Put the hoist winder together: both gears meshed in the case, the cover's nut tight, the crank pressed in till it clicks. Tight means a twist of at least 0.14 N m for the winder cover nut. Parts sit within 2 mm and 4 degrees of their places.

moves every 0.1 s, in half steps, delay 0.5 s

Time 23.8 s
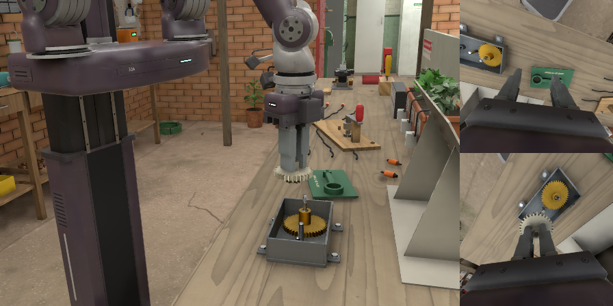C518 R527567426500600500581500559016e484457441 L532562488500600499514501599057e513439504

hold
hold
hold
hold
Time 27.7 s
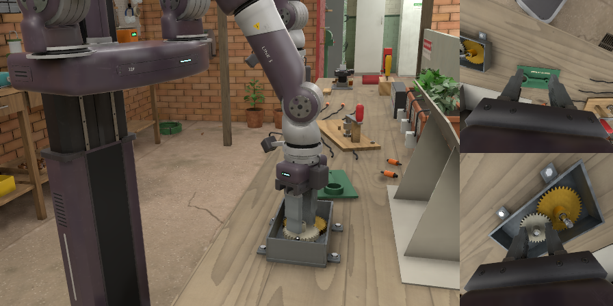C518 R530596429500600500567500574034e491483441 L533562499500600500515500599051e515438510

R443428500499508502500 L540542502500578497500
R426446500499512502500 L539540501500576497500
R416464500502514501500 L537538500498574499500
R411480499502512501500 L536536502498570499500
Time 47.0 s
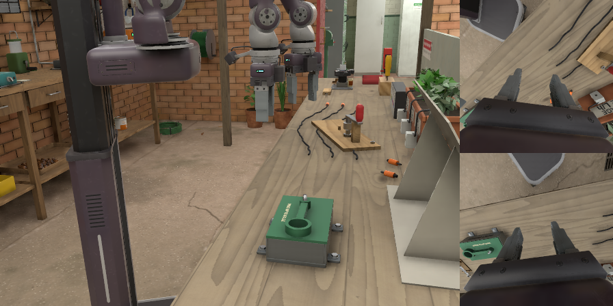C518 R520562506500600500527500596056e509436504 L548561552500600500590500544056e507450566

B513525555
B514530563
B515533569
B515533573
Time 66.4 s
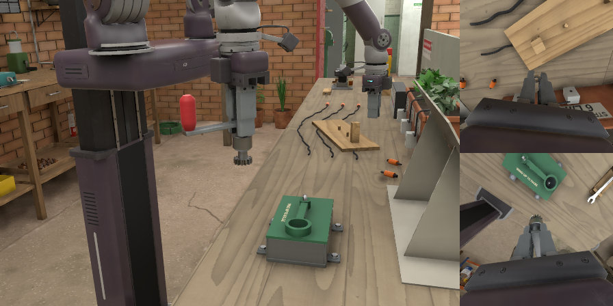C518 R502548420500600500549500413017e479429441 L607578578501600500556499583012e558475570

L439494412499460501500
L439496409499460501500
R499496501 L439498409499460501500
L436500409499460501500
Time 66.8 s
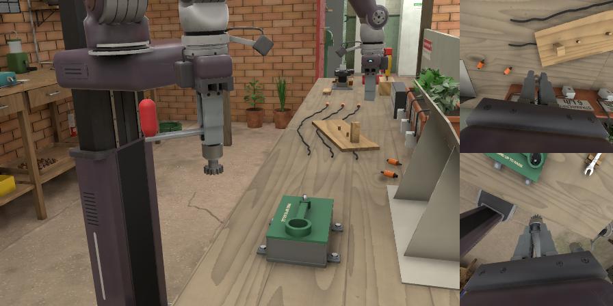C518 R490548410501600500533500406017e472429436 L599564565501600500532500595012e552457563

L436500409499460501500
L436500409499460501500
L439498409499460501500
L439498409499460501500
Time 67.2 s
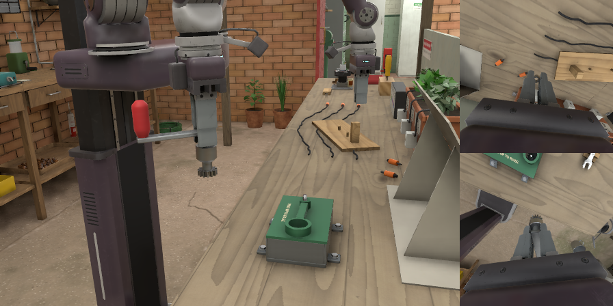C518 R489549409500600500531499405017e470429435 L586563546501600500503500600012e547449551

L439500409499460501500
L436500409499460501500
R497496503501500501500 L436500409497460500500
L439500409497460500500
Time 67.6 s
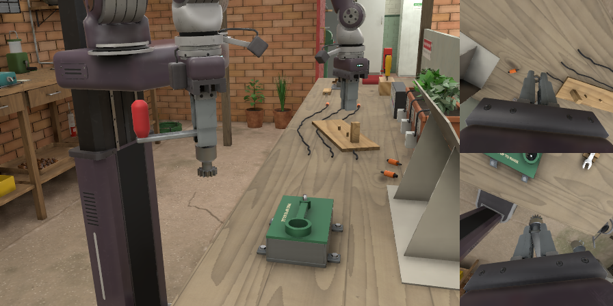C518 R489549409500600500531499405017e470429435 L573563526501600501473499596012e541446538

R499496501 L442498409499460501500
L445498406499460501500
L451500404497460500500
L456502404497460500500
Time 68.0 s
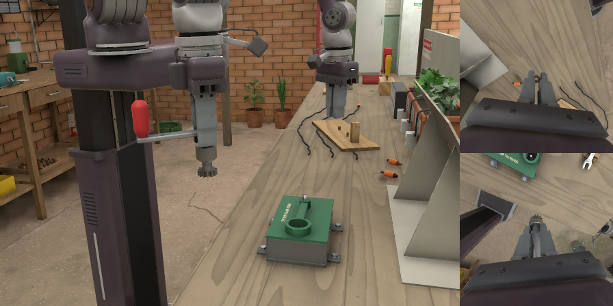C518 R489549409500600500531500405017e470429435 L560563505501600501445499584012e533445525

L459504404497460503500
L463512411499462501500
L468528423497464500500
L475542438497466500500
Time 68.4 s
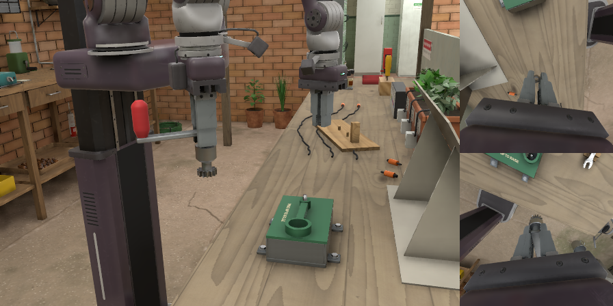C518 R489549409500600500531500405017e471429434 L548563485501600501423500564012e525446512

L480552456497470500500
L485548467497476500500
L491536478499484499500
L495520491499490499500
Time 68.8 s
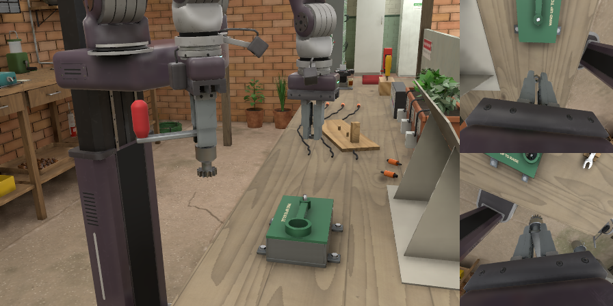C518 R489549409500600500531500405017e471429435 L540565465500600501408500539012e518451501

hold
L497500503
hold
hold
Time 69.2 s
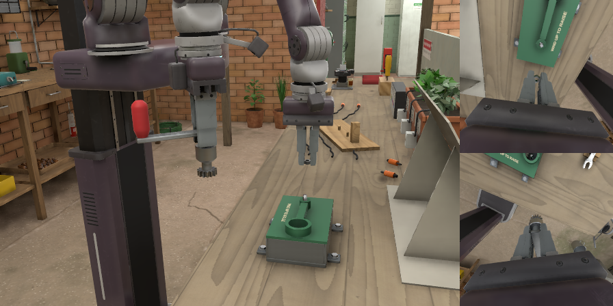C518 R489549409500600500531500405017e471429435 L536575455500600501402500520012e516462493

hold
hold
R498496504 L501498504
hold
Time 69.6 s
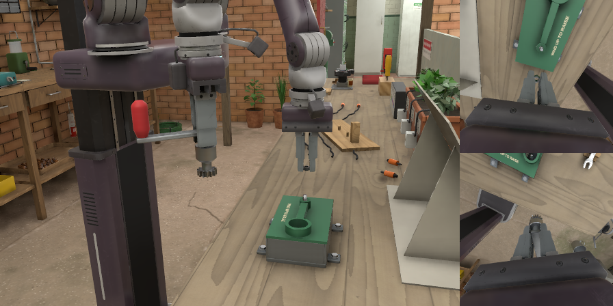C518 R489549409500600500531500405017e470429435 L536577454500600500401500517012e516465492

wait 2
L497502494
L495504486
L492508474
L490512463
L488514461
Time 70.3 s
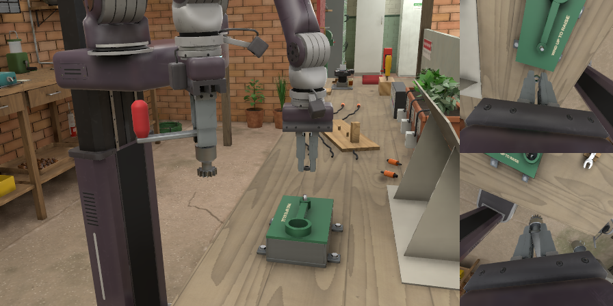C518 R489549409500600500531500405017e471429435 L536577455500600500401500517012e516465492

L490514466
L494516479
L497516491
L499512499
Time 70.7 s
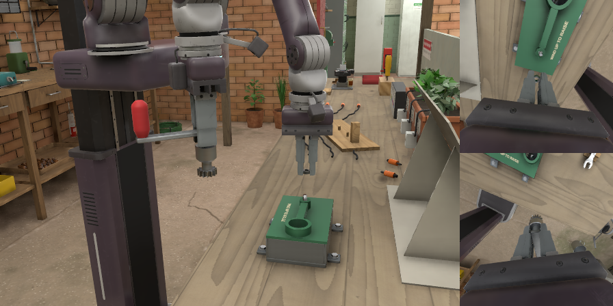C518 R489549409500600500531500405017e471429435 L535578451500600500401500517012e515468490

L499506501
hold
hold
hold
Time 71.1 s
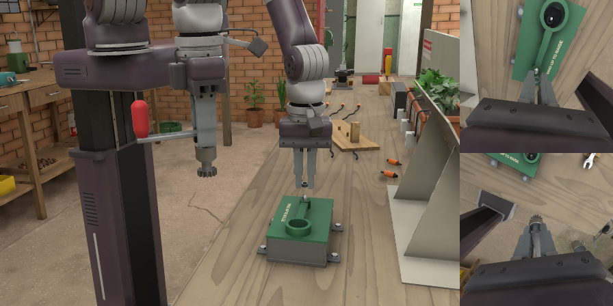C518 R489549409500600500531500405017e471429435 L534582443500600501401500517012e514475487

L500500503
L500502503
L500504503
L500504503
